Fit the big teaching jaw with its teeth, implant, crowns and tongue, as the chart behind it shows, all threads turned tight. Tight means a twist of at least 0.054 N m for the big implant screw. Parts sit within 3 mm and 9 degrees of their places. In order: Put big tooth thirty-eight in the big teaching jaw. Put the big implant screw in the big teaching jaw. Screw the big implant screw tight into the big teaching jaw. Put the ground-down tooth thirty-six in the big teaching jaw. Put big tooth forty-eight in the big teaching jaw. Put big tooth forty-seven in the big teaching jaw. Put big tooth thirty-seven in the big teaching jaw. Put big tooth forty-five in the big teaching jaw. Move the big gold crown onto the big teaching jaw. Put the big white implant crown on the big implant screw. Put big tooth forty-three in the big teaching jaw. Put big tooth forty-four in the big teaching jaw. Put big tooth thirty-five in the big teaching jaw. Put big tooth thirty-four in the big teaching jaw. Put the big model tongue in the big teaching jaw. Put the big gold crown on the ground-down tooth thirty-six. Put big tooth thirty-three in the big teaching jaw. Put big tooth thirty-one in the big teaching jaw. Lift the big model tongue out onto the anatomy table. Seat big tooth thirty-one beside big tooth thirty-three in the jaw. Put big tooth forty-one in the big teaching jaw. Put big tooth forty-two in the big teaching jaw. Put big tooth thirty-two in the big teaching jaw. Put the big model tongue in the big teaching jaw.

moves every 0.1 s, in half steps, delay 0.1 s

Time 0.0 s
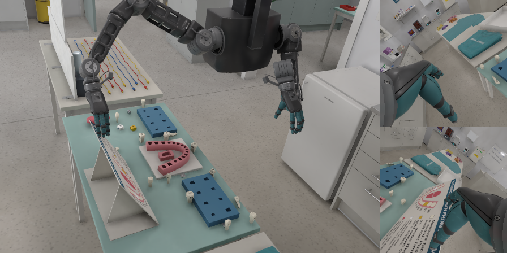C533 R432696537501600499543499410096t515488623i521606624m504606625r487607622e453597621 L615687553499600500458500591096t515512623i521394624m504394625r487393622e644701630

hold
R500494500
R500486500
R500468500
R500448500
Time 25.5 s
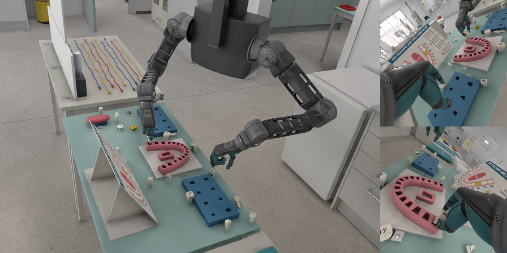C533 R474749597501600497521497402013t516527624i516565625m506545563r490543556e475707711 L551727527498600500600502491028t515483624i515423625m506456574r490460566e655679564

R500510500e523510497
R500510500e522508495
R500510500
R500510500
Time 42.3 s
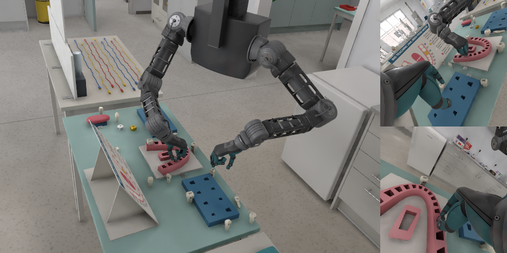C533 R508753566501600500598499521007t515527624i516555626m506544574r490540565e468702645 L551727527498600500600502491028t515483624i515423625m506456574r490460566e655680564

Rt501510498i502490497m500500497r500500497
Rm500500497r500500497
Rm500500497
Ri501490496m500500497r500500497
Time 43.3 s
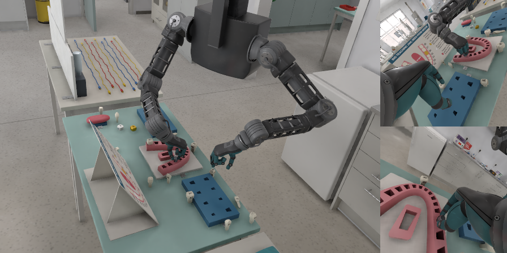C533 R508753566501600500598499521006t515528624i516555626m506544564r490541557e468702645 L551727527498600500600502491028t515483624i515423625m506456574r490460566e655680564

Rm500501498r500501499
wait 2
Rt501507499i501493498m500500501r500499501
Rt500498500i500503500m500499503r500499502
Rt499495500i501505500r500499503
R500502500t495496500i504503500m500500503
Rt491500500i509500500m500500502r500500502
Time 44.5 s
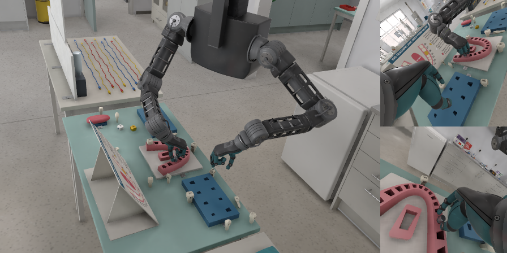C533 R508753566501600500598499521006t503528625i528555626m506544568r490541560e468702645 L551727527498600500600502491028t515483624i515423625m506456574r490460566e655680564

Rt508510499i493489497m500500501
Rt509506500i495493498r500500501
Rm500500501
Rt509505499
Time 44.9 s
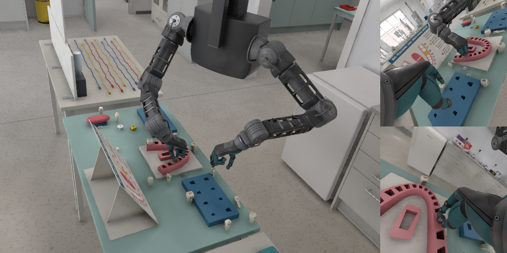C533 R508753566501600500598499521000t505532625i525550626m506544569r490541561e468702645 L551727527498600500600502491028t515483624i515423625m506456574r490460566e655680564

Rt509506498i496494497
Rt510507498r500500501
Rt510508498i495494497
Rt511509498i496494497
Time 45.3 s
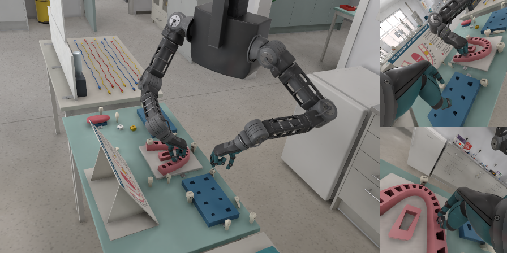C533 R508753567501600500598499521003t507529625i522551626m506544569r490541562e468702645 L551727527498600500600502491028t515483624i515423625m506456574r490460566e655680564

hold
Rt510512497m500500501
Rt505502499i498504500
Rt504499499i498506500
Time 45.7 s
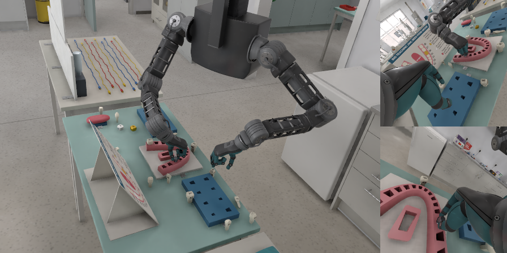C533 R509753567502600500598499521007t512526625i518552626m506544570r490541563e468702645 L551727527498600500600502491028t515483624i515423625m506456574r490460566e655680564

Rt503497499i498507500
Rt499498500i501506500
Rt493500500i507503499
Rt488504500i511500499
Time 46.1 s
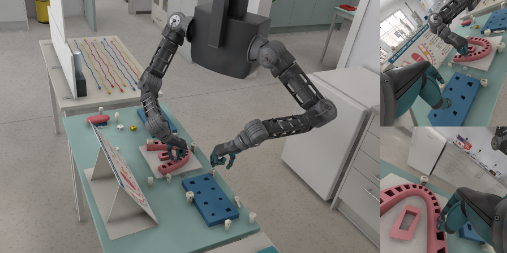C533 R508753566501600500598499521011t514524624i517556627m506544570r490541563e468702645 L551727527498600500600502491028t515483624i515423625m506456574r490460566e655680564

Rt488507500i511496499
Rt494507500i506495500
Rt501508500i499492499
Rt507509500i494489497
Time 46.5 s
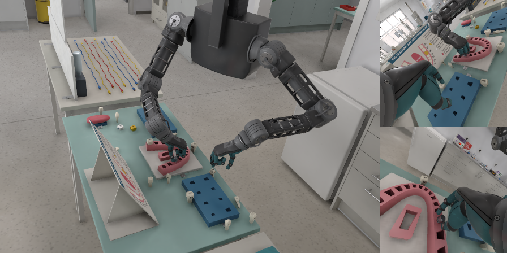C533 R508753566501600500598499521005t502530624i529554627m506544570r490541563e468702645 L551727527498600500600502491028t515483624i515423625m506456574r490460566e655680564

Rt508509499i493490496
Rt509506500i496494498
Ri496494498
Rt509505499i496494498
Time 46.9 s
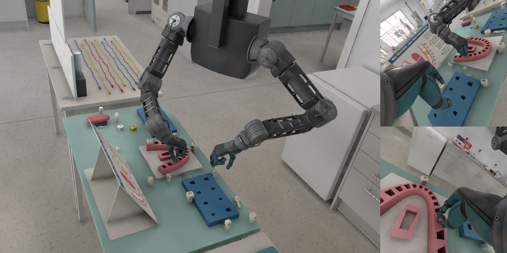C533 R508753566501600500598499521000t505533625i525550626m506544570r490541563e468702645 L551727527498600500600502491028t515483624i515423625m506456574r490460566e655680564

Rt510506498
Rt510507498i496494497
Rt511508498i496493497
Ri496493497
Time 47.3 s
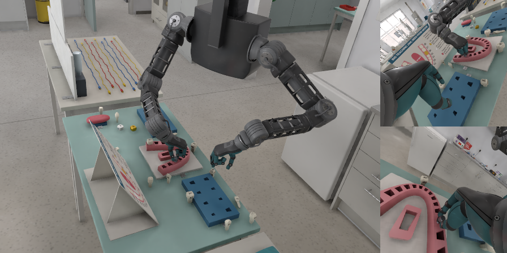C533 R508753566501600500598499521004t508529625i522552626m506544570r490541563e468702645 L551727527498600500600502491028t515483624i515423625m506456574r490460566e655680564

Rt509511497
Rt508512497
Rt504500499i498505500
Rt503497499i498507500
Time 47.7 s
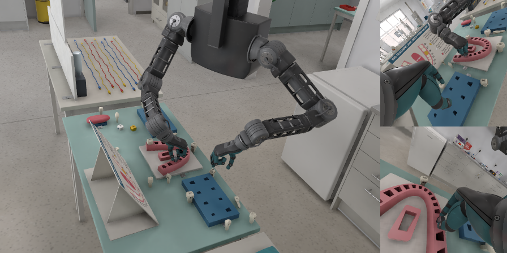C533 R509753567502600500598499521007t513526625i517553626m506544570r490541563e468702645 L551727527498600500600502491028t515483624i515423625m506456574r490460566e655680564

Rt501497499i499507500
Rt495499500i504504499
R500502500t490502500i510499500
Rt488506500i512495500
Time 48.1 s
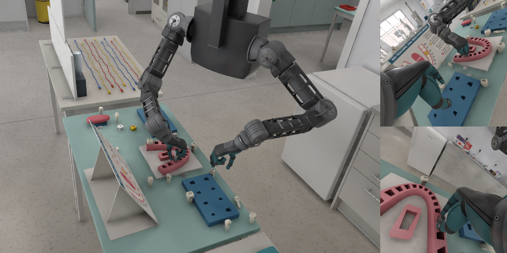C533 R508753566501600500598499521013t512524624i518559626m506544570r490541563e468702645 L551727527498600500600502491028t515483624i515423625m506456574r490460566e655680564

Rt491507500i508493500
Rt498508500i502492499
Rt505509500i496491498
Rt508510499i493490497
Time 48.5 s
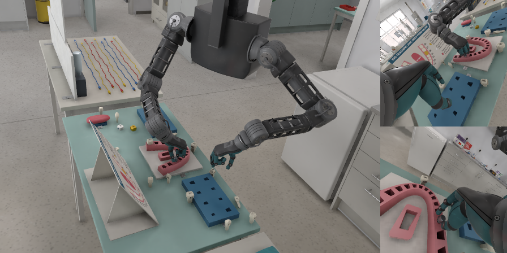C533 R508753566501600500598499521003t502531624i529553626m506544570r490541563e468702645 L551727527498600500600502491028t515483624i515423625m506456574r490460566e655680564

Rt509506500i495493498
Ri496494498
Rt509505499
Rt510506499i496495498
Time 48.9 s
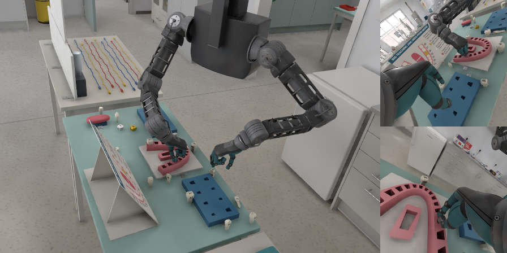C533 R508753567501600500598499521000t504532625i524550625m506544570r490541563e468702645 L551727527498600500600502491028t515483624i515423625m506456574r490460566e655680564

Rt510507498i496494497
Rt511508498i496494497
Rt510509497i496493496
Rt509510497i497492497
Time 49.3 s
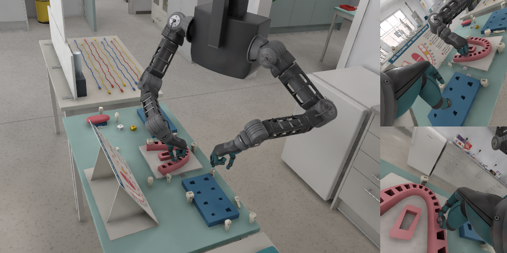C533 R508753566501600500598499521005t510529625i520554626m506544570r490541563e468702645 L551727527498600500600502491028t515483624i515423625m506456574r490460566e655680564

Rt508510497
Rt503499500i499501500
Rt502496500i499504500
Rt501496500i499504500
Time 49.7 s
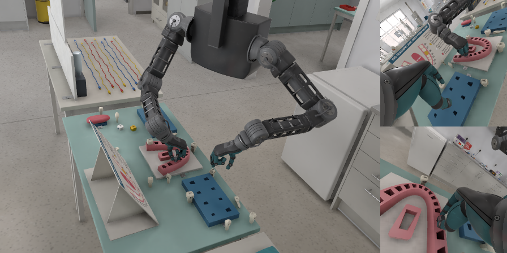C533 R508753566501600500598499521007t515528625i516556626m506544570r490541563e468702645 L551727527498600500600502491028t515483624i515423625m506456574r490460566e655680564

Rt497497500i502503500
Rt492500500i508500500
Rt488504500i512496500
Rt489507500i511494500
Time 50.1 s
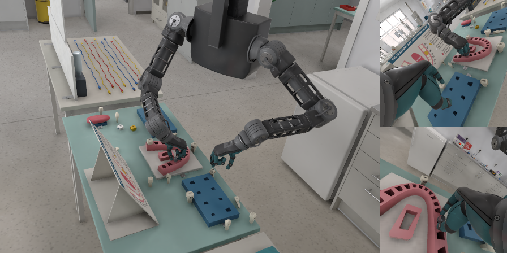C533 R508753566501600500598499521012t510524625i521559626m506544570r490541563e468702645 L551727527498600500600502491028t515483624i515423625m506456574r490460566e655680564

Rt495508500i505493499
Rt502509499i497491498
Rt507510499i493489497
Rt509506499
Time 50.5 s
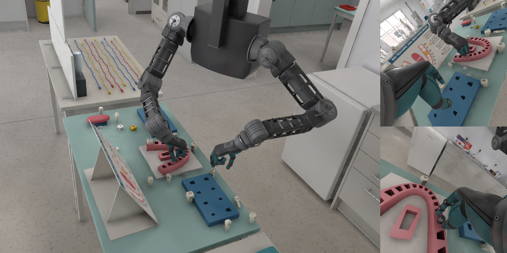C533 R508753566501600500598499521000t503533625i527550626m506544570r490541563e468702645 L551727527498600500600502491028t515483624i515423625m506456574r490460566e655680564

Rt509505500i496494498
Rt509505499
Rt509506499i496494498
Rt509507498i495494497
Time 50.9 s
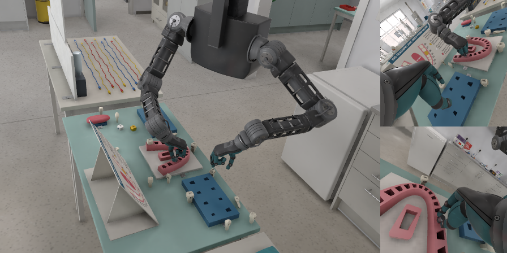C533 R508753566501600500598499521001t506532625i525550626m506544570r490541563e468702645 L551727527498600500600502491028t515483624i515423625m506456574r490460566e655680564

Rt510508498
Rt510509498i496493497
Rt509510498i497492497
Rt508510497
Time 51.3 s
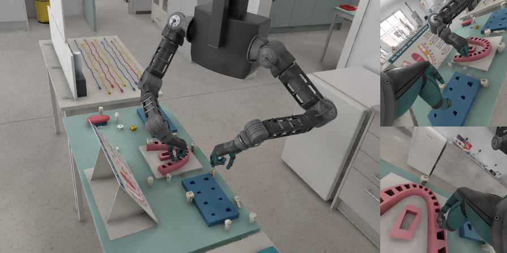C533 R508753566501600500598499521006t511529625i519554626m506544570r490541563e468702645 L551727527498600500600502491028t515483624i515423625m506456574r490460566e655680564

Rt504500500i498501500
Rt503498500i499503500
Rt502496500i499505500
Rt500497499i501503499
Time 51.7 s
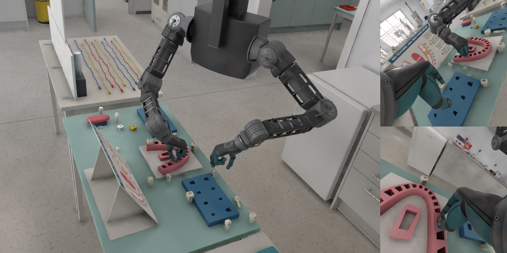C533 R508753566501600500598499521008t515527625i516557627m506544570r490541563e468702645 L551727527498600500600502491028t515483624i515423625m506456574r490460566e655680564

R500502500t494498499i506501499
Rt488503500i510498500
Rt487506500i511495500
Rt492507500i507493500
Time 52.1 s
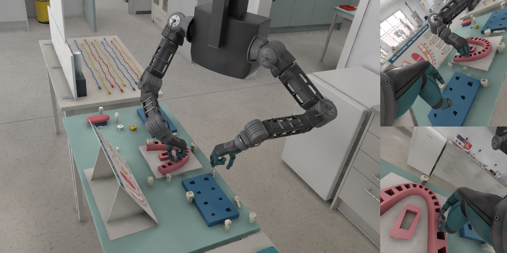C533 R508754566501600500598499521011t507526625i524558626m506544570r490541563e468702645 L551727527498600500600502491028t515483624i515423625m506456574r490460566e655680564

Rt500508500i501492499
Rt506509500i495490498
Rt508510499i493490497
Rt509506500i496494498
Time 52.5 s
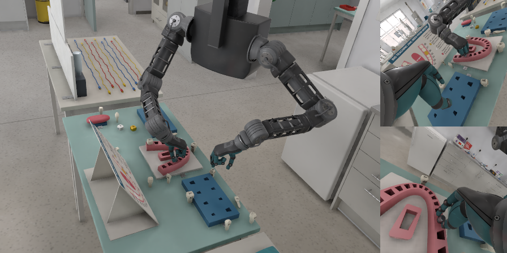C533 R508754566501600500598499521000t503533625i527550625m506544570r490541563e468702645 L551727527498600500600502491028t515483624i515423625m506456574r490460566e655680564

Rt509505499i497494498
Ri497494498
Rt510506498i496494497
Rt510507498i495494497
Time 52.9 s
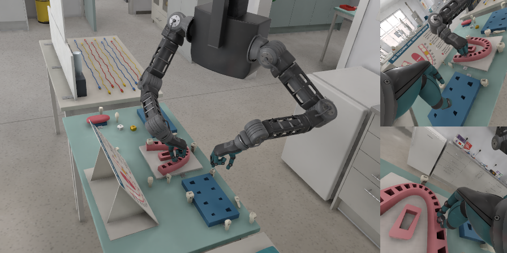C533 R508754566501600500598499521001t506531625i524550626m506544570r490541563e468702645 L551727527498600500600502491028t515483624i515423625m506456574r490460566e655680564

Rt510508498i495494497
Rt510509498i496493497
Ri497492497
Rt507511497
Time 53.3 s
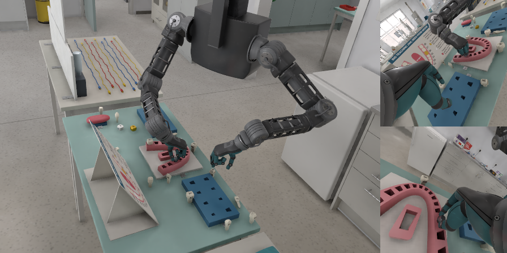C533 R508754567501600500598499521006t511528625i519554626m506544570r490541563e468702645 L551727527498600500600502491028t515483624i515423625m506456574r490460566e655680564

Rt503499499i499502500
Rt502496499i500504500
Rt501496500i500504500
Rt496497500i503503500
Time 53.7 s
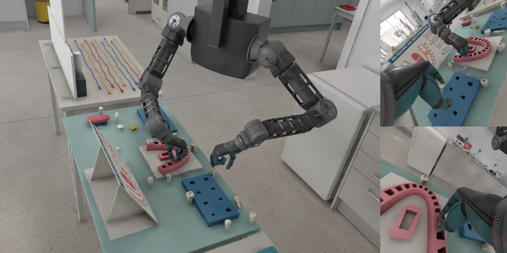C533 R508754566501600500598499521010t516526624i516558626m506544570r490541563e468702645 L551727527498600500600502491028t515483624i515423625m506456574r490460566e655680564

Rt490501500i508499500
Rt487505500i512495500
Rt489507500i510494500
Rt496508500i503493499
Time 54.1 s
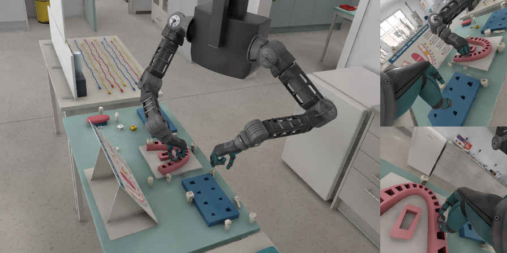C533 R508754566501600500598499521010t506526625i524558627m506544570r490541563e468702645 L551727527498600500600502491028t515483624i515423625m506456574r490460566e655680564

Rt504509500i496491498
Rt509510499i494489497
Rt510506499i495493497
Ri496494498
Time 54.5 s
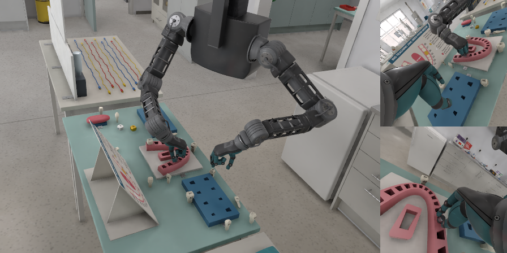C533 R508754566501600500598499521000t504533625i526550626m506544570r490541563e468702645 L551727527498600500600502491028t515483624i515423625m506456574r490460566e655680564

Rt509505499i496494498
Rt509506499i496494498
Rt509507498i495494497
Rt510508498
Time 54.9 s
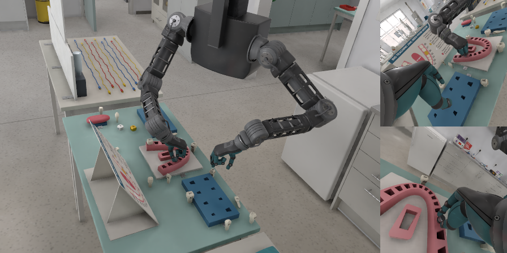C533 R508754566501600500598499521002t507530625i523551626m506544570r490541563e468702645 L551727527498600500600502491028t515483624i515423625m506456574r490460566e655680564

Rt510509498i496493497
Ri497492497
Rt508510497
Rt504500500i499501500
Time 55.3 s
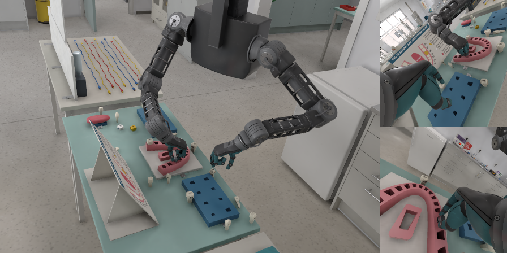C533 R508754566501600500598499521006t513528625i517555626m506544570r490541563e468702645 L551727527498600500600502491028t515483624i515423625m506456574r490460566e655680564

Rt502497500i499503500
Rt502496500i499505500
Rt498497499i501503499
R500502500t493499499i507501499
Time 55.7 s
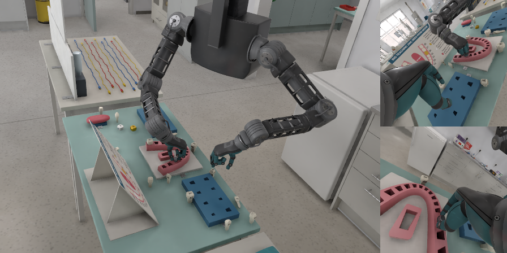C533 R508754567501600500598499521011t516525625i516559626m506544570r490541563e468702645 L551727527498600500600502491028t515483624i515423625m506456574r490460566e655680564

Rt488503500i511497500
Rt488506500i511494500
Rt494507500i506493500
Rt501509500i499492499
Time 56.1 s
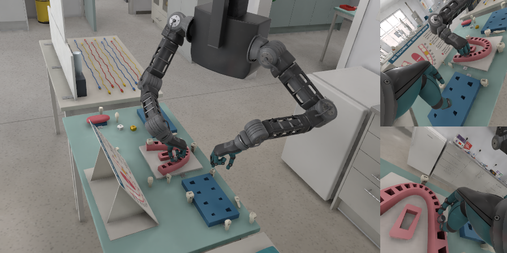C533 R508754566501600500598499521007t503528625i528555626m506544570r490541563e468702645 L551727527498600500600502491028t515483624i515423625m506456574r490460566e655680564

Rt507510499i494490497
Rt508509499i493490497
Rt509505500i496494498
Rt509505500
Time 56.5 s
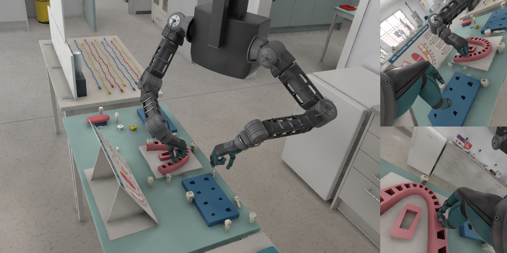C533 R508754566501600500598499521000t504533625i525550626m506544570r490541563e468702645 L551727527498600500600502491028t515483624i515423625m506456574r490460566e655680564

Rt509506499i497494498
Rt510506498i496494497
Ri495494497
Rt510508498
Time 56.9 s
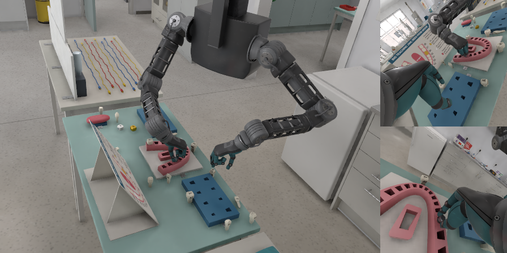C533 R508754566501600500598499521003t508530625i522552626m506544570r490541563e468702645 L551727527498600500600502491028t515483624i515423625m506456574r490460566e655680564

Rt509509498i496492497
Rt508510497
hold
Rt502498500i499502500
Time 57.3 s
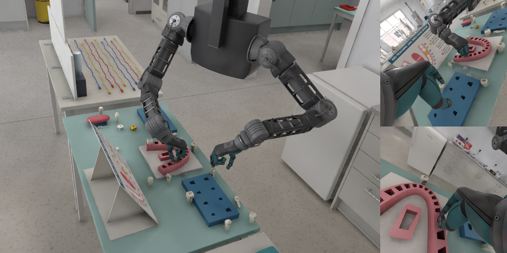C533 R508754566501600500598499521006t514528625i516555626m506544570r490541563e468702645 L551727527498600500600502491028t515483624i515423625m506456574r490460566e655680564

Rt502495500i500505500
Rt500496500
Rt495498500i504502500
Rt489502500i509498500
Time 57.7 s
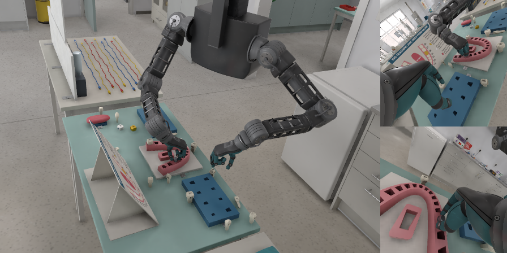C533 R508754566501600500598499521012t516525625i516559626m506544570r490541563e468702645 L551727527498600500600502491028t515483624i515423625m506456574r490460566e655680564

Rt487506500i512495500
Rt491507499i509493499
Rt498508500i502492499
Rt505509499i496491498
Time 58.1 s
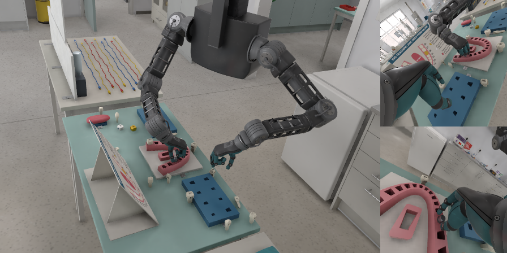C533 R508754566501600500598499521004t502530625i529554626m506544570r490541563e468702645 L551727527498600500600502491028t515483624i515423625m506456574r490460566e655680564

Rt508510499i493490497
Rt509506500
Rt509505500i496494498
Rt510505499
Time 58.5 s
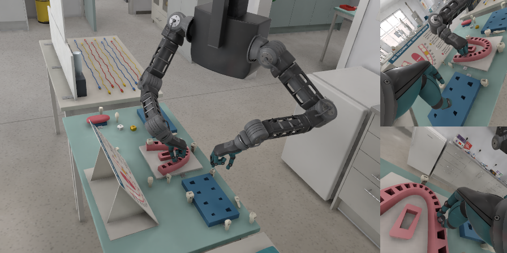C533 R508754567501600500598499521000t504533625i525550626m506544570r490541563e468702645 L551727527498600500600502491028t515483624i515423625m506456574r490460566e655680564

Ri496494497
Rt510507498i496494497
Rt510508498i495494497
Rt510509497
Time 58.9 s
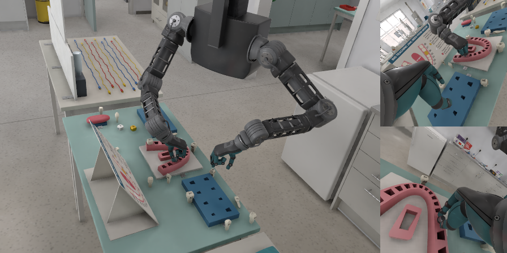C533 R508754567501600500598499521004t507529625i521551626m506544570r490541563e468702645 L551727527498600500600502491028t515483624i515423625m506456574r490460566e655680564

Rt510511497i497494497
Rt509512497
Rt505501500i498504501
Rt504498499i499507500
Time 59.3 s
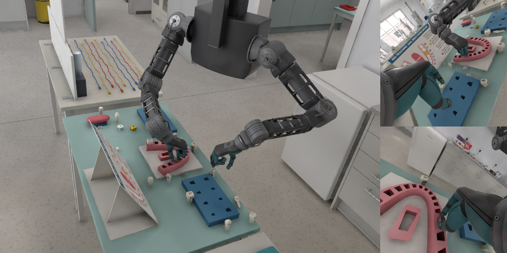C533 R509754567502600500598499521007t513526625i516553626m506544570r490541563e469702645 L551727527498600500600502491028t515483624i515423625m506456574r490460566e655680564

Rt502497499i499507500
Rt497498499i502504499
R500502500t491500500i508500500
Rt488504500i512496500
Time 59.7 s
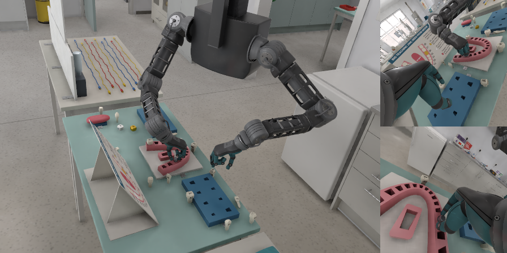C533 R508754566501600500598499521013t514524624i517560626m506544570r490541563e468702645 L551727527498600500600502491028t515483624i515423625m506456574r490460566e655680564

Rt489507500i511494500
Rt495508500i504493499
Rt502509500i497491499
Rt508510499i494489497
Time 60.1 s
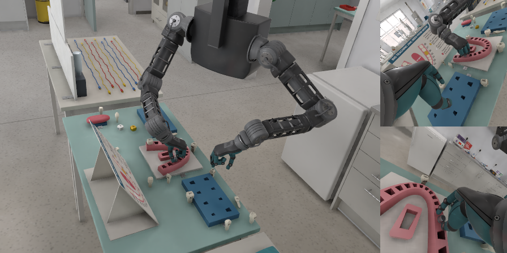C533 R508754566501600500598499521002t502531624i528553626m506544570r490541563e468702645 L551727527498600500600502491028t515483624i515423625m506456574r490460566e655680564

Rt510506500i495492498
hold
Ri496494498
Rt509506499i496494498
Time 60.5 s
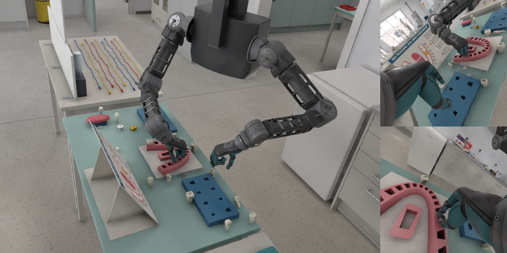C533 R508754566501600500598499521000t505532625i525550626m506544570r490541563e468702645 L551727527498600500600502491028t515483624i515423625m506456574r490460566e655680564

Rt509506498i495494497
Rt510507498i495494497
R500500500t510508498
Ri496492497
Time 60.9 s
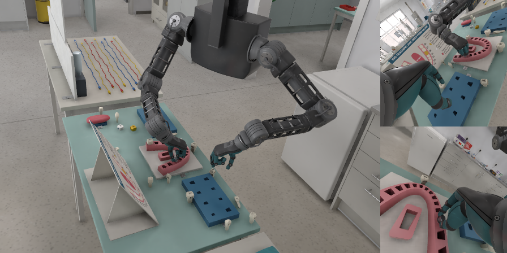C533 R508754567501600500598499521005t510529625i520554626m506544570r490541563e468702645 L551727527498600500600502491028t515483624i515423625m506456574r490460566e655680564

Rt508510497i498491497
Rt504500500i498501500
Rt503498500i500502500
Rt501496500i499505500
